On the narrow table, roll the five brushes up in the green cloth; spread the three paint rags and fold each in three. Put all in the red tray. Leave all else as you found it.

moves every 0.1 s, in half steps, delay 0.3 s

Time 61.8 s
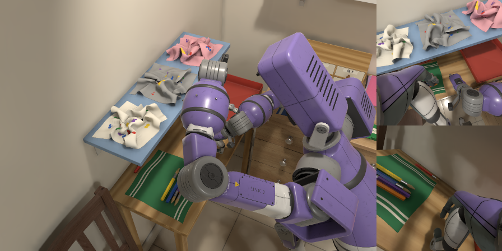C547 R512778474500600500411500546015t518526607i517568608m507543574r490541566e586743517 L518699447560580508577445469096t515512623i521394624m504394625r487393622e501668363

L548490480484450410500e501528444
L534480487477446406500e503530445
L519474493473444402500e507530443
L501472497470446401500e508534445
L482472500467446398500e511534443
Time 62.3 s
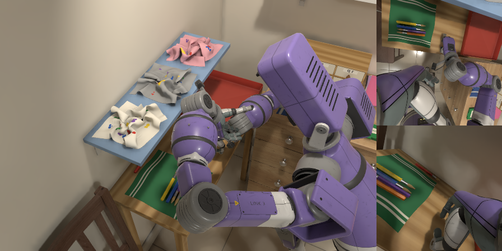C547 R512778474500600500411500546015t518526607i517568608m507543574r490541566e586743517 L535700442591519536521402498096t515512623i521394624m504394625r487393622e500674348

L464478500462448394500e515532445
L449488501462450394500e518532446
L441502498462454394500e520534450
L436514494463460395500e520536452
L436526489465466399500e522530455
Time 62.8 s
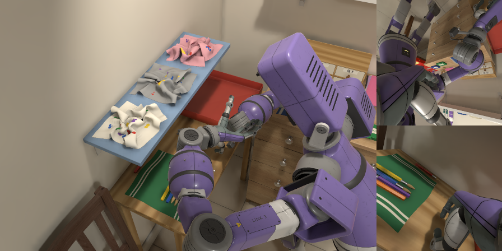C547 R512778474500600500411500546015t518526607i517568608m507543574r490541566e586743517 L534691442555467577436424513096t515512623i521394624m504394625r487393622e503683333

L441538485467470404500e524526459
L449546483470474410500e523526466
L455550482473478415500e522524469
L466550481476482420500e521524471
L477548480481484431500e521522471
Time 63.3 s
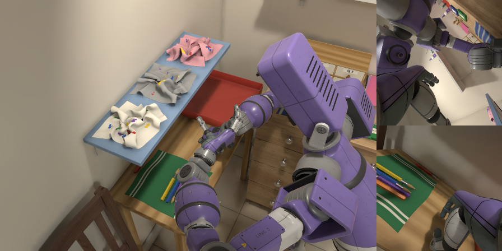C547 R512778474500600500411500546015t518526607i517568608m507543574r490541566e586743517 L513697441483485597404523487096t515512623i521394624m504394625r487393622e508692320

L482546482485488440500e517518480
L488540486488490450500e514514484
L495530489492494462500e512510487
L498522492495496471500
L497512495495496482500
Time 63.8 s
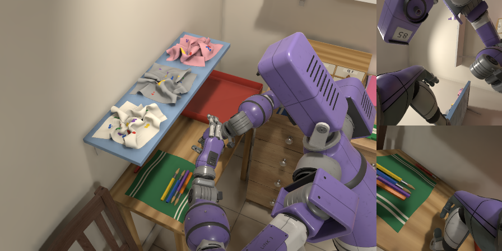C547 R512778474500600500411500546015t518526607i517568608m507543574r490541566e586743516 L504711437470521593441572464096t515512623i521394624m504394625r487393622e514698313

hold
hold
hold
L501502502498502501500
L502510504495502498500
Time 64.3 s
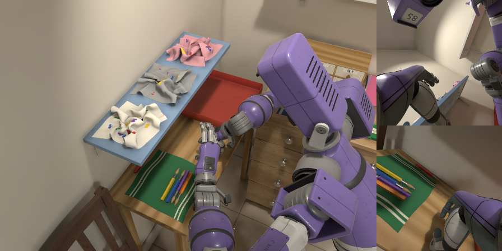C547 R512778474500600500411500546015t518526607i517568608m507543574r490541566e586743517 L503718434474536590466583457096t515512623i521394624m504394625r487393622e516700311

L500520509487502497500
L501532515479504495500e487502509
L500542518473504491500e484502517
L496554520468502489500e479500520
L495560521463500489500e474506524
